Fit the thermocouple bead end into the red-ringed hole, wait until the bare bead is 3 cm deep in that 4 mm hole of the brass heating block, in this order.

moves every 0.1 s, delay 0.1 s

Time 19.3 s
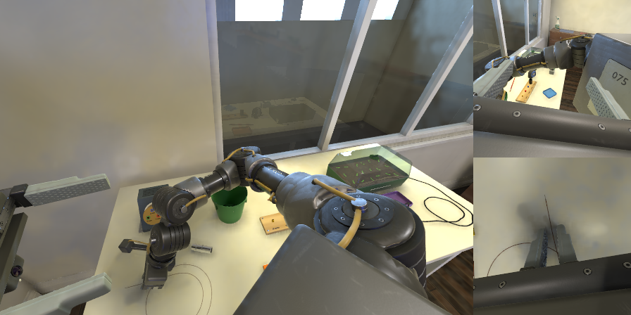C537 R436652310452587488476500597016e509591365 L467542283590507543542512410110e386593238

R500501500
hold
hold
R500498499
R500494499
R499490500
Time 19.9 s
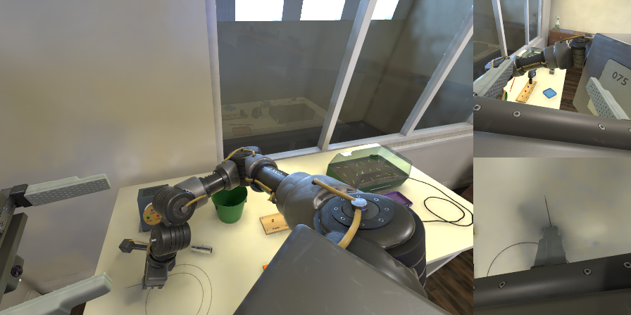C537 R436652310452587488476500597000e509590365 L467542283590507543542512410110e386593238

R500488500
R500489500
R500491500
R499494500
hold
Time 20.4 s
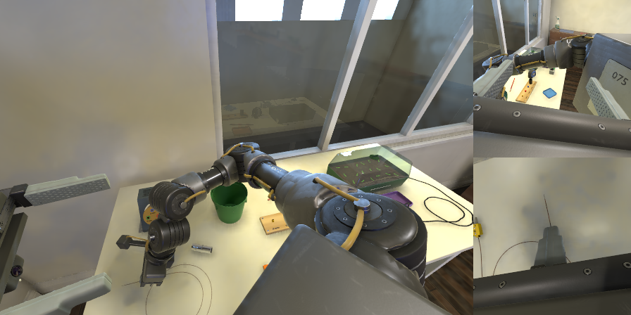C537 R436648310452587488476500597000e508587366 L467542283590507543542512410110e386593238

hold
hold
hold
hold
hold
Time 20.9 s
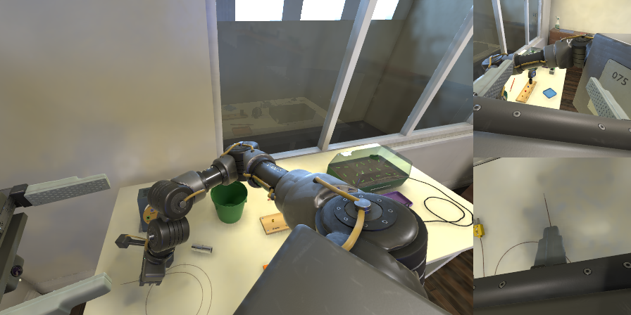C537 R436647310452587488476500597000e507586366 L467542283590507543542512410110e386593238

R501493502500505499500 L485502502498498500500e486497483
R501486506500511498500e485476502 L469505505496496500500e477496470
R500477509500517497500e475456502 L449510508494493500500e470495456
R500474511500521496500e468442500 L439515510494491500500e471494451
R501473512500524495500e465435495 L435520513493490501500e474495452
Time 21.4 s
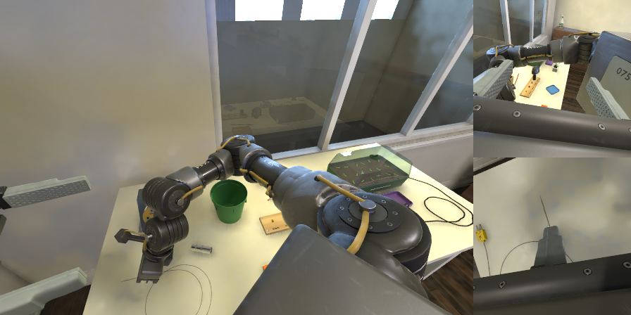C537 R436643312452588494488500599000e502579366 L457544285588509547546508412110e379592229

R503474514500526495500e466434490 L435525516492489501500
R504475514500526495500e470433486 L439529518491488502500e483493461
R505477514499526494500e475435483 L440534520491488502500e485490464
R505480513497526492500e482439483 L443538521491487503500
R505482513495526491500e489445483 L445541522490486504500
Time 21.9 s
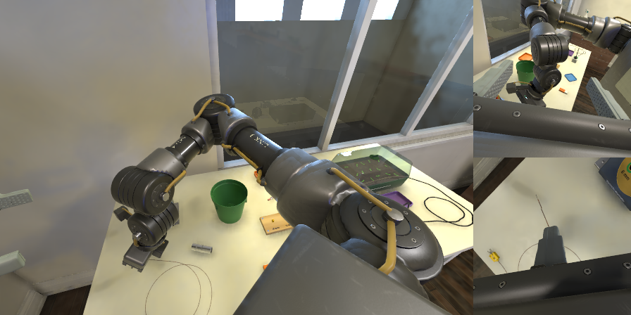C537 R437631318460591511528501596000e489549362 L428556293578518560561499421110e369589209

R505483514494526490500e495454486 L449546524490485505500
R506485514494525490500e499469491 L453548525490485506500
R506487514493526490500e502481495 L459551526490485506500
R506490514493526490500e502484496 L463552526490484507500
R505492514491526490500e505484498 L469553527489484508500
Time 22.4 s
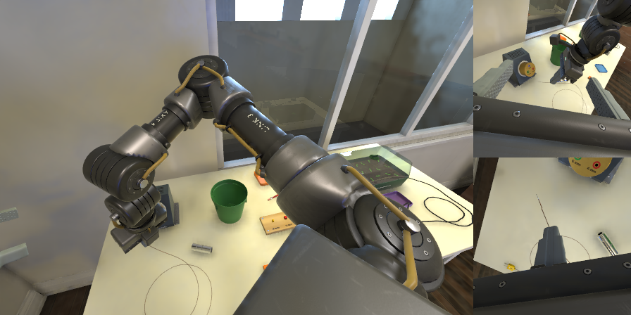C537 R440623324480597515565502576000e486530357 L404577304562533572577492437110e368589203

R504494514489525490500e508490502 L474553527489484509500
R503496514487524490500 L481553527489484509500
R503498515486523490500 L488552526489484510500
R502500516486523490500 L495549526489484510500
R502501516486523490500 L502546525490484511500
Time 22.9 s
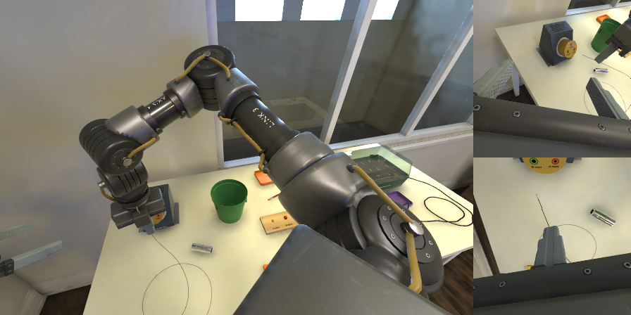C537 R442620331500600501590500544000e490527358 L392602316537552577591494459110e370592208

R501502515488520491500 L508540522491485511500
R500503513491516493500 L512531518492487510500
R499503512495510496500 L513523514493490508500
R499503510 L512517510494492506500
R499502506 L508510506497495504500
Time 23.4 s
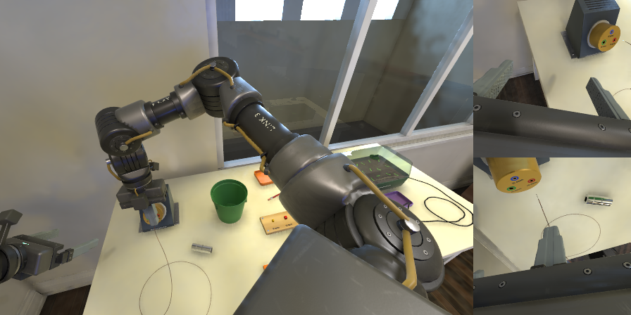C537 R442621337510598482598493516000e492532361 L395620325511567573598505480110e375595218

R499501502
hold
hold
hold
hold
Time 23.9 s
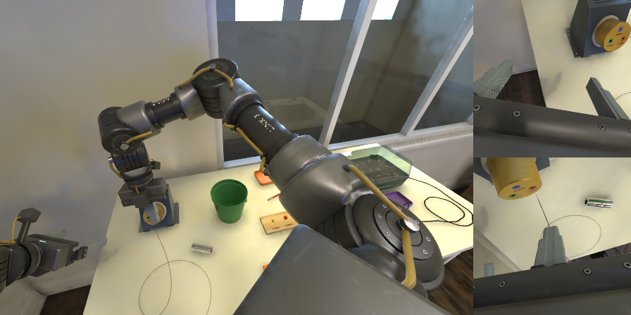C537 R441622339510598481599493516000e492533362 L397623327506569572598508485110e377596221

R499502501497500499500
R497504501495501498500
R496505502494501498500
R496504503495501498500
R498502503
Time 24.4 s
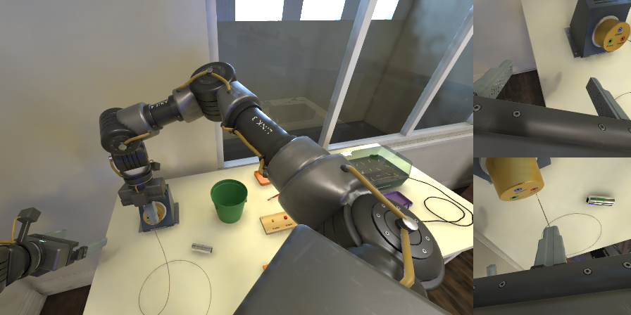C537 R440623340512596476598492515000e491534361 L397622327506569572598508484110e377596221

hold
hold
hold
R501501500
R501502501
R501502502
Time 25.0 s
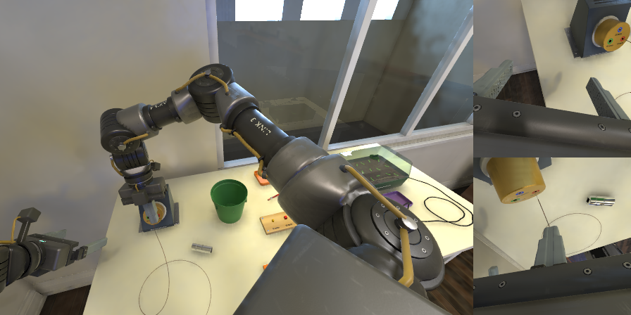C537 R440624340513596474598491515000e490535361 L397622327506569572598508484110e377596221

R500502503
R499502503
R498503503
R498503505
R498504506
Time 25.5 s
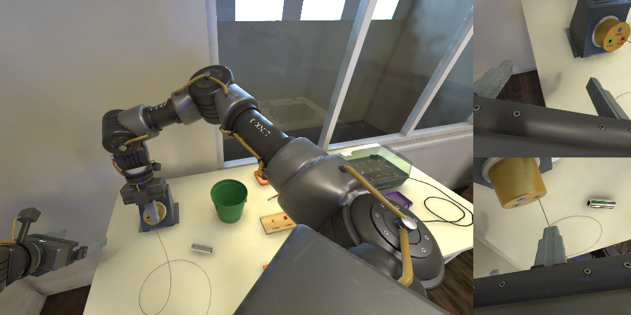C537 R440625342513596474598491515000e490536361 L397622327506569572598508484110e377596221

R498505508
R498506508
R498506508
R498506507
R499506506
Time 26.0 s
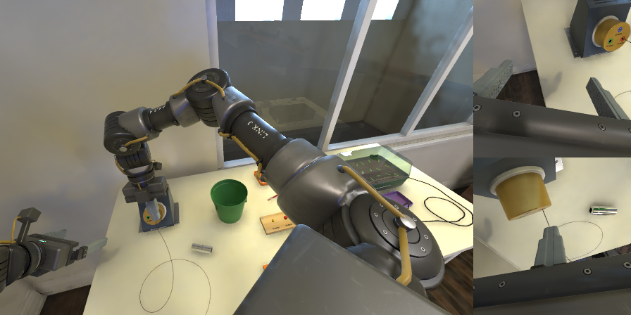C537 R439628345513596474598491515000e488538360 L397622327506569572598508484110e377596221

R499505505
R500505503
R500504501
hold
hold
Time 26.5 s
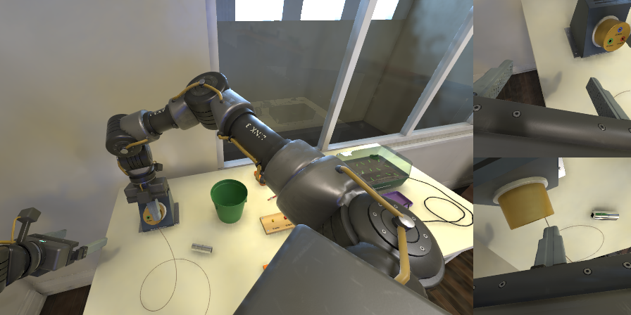C537 R439630347513596474598491515000e488539360 L397622327506569572598508484110e377596221

R500500500
hold
hold
R500500500499500500518
hold
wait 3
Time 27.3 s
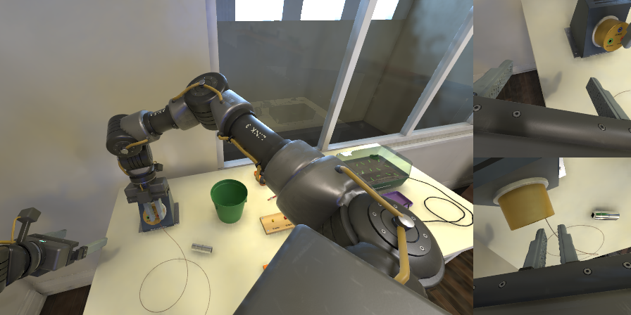C537 R438630347513595473598491515018e488540360 L397622327506569572598508484110e377596221

hold
hold
hold
R499488501500500500510
R498476502500500500526
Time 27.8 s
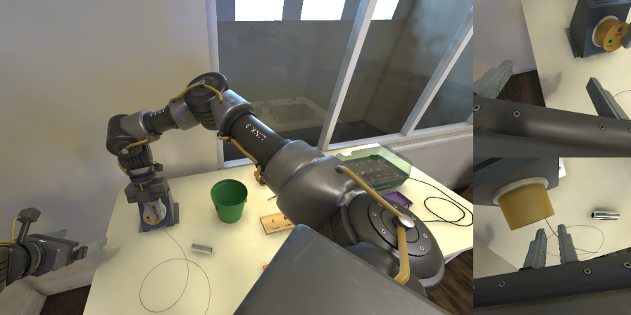C537 R438630347513595473598491515018e488540360 L397622327506569572598508484110e377596221

R497461501
R498455498e502466492
R499454496e502460489
R500462495
R501477496
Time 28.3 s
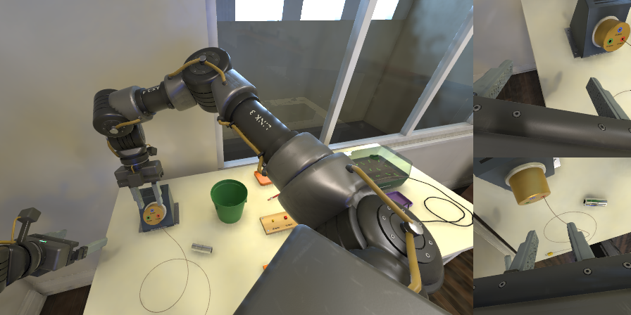C537 R438612347512596473598492515044e489527358 L397623327506569572598508484110e377596221

hold
hold
hold
hold
hold
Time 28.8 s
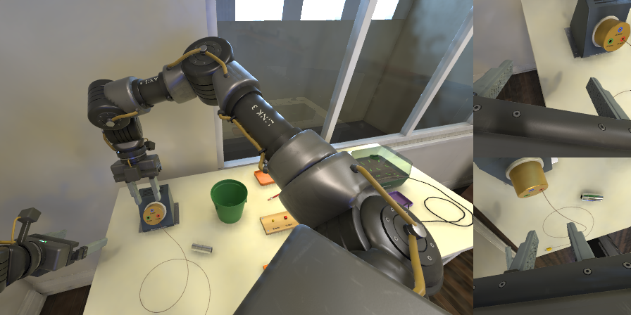C537 R438608346513595473598491515044e489523356 L397623327506569572598508484110e377596221

hold
hold
hold
hold
hold
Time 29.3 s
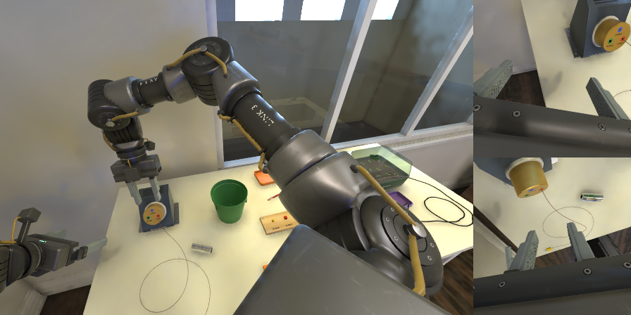C537 R438608346513595473598491515044e489523356 L397623327506569572598508484110e377596221

hold
hold
hold
hold
hold
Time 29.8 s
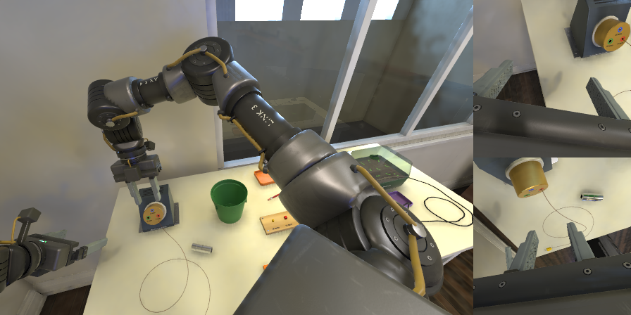C537 R438608346513595473598491515044e489523356 L397623327506569572598508484110e377596221

hold
hold
hold
hold
hold
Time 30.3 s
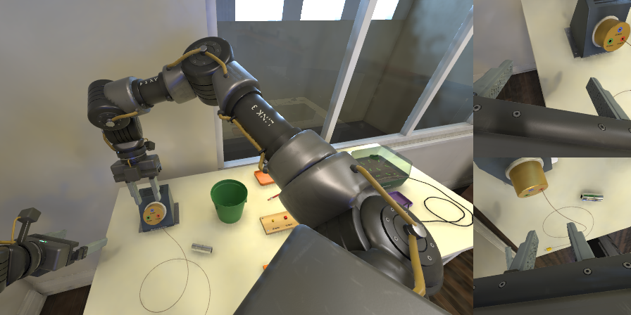C537 R438608346513595473598491515044e489523356 L397623327506569572598508484110e377596221

hold
hold
hold
hold
hold
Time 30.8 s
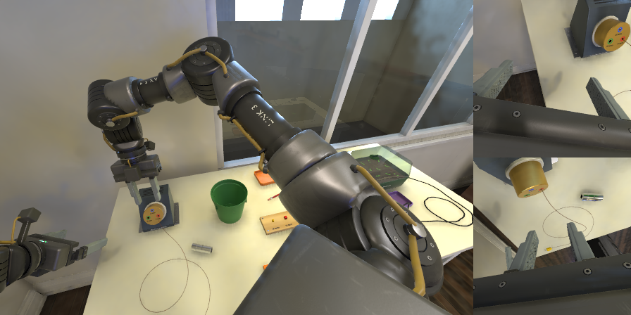C537 R438608346513595473598491515044e489523357 L397623327506569572598508484110e377596221

hold
hold
hold
hold
hold
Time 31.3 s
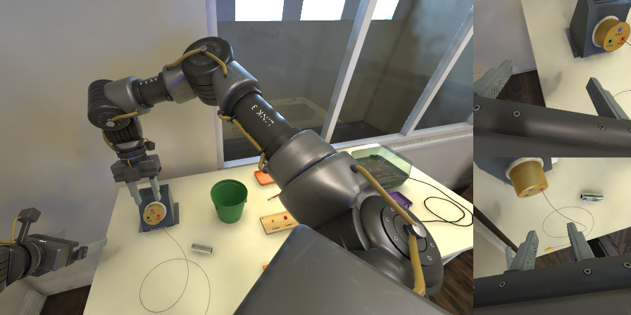C537 R438608346513595473598491515044e489523357 L397623327506569572598508484110e377596221

done
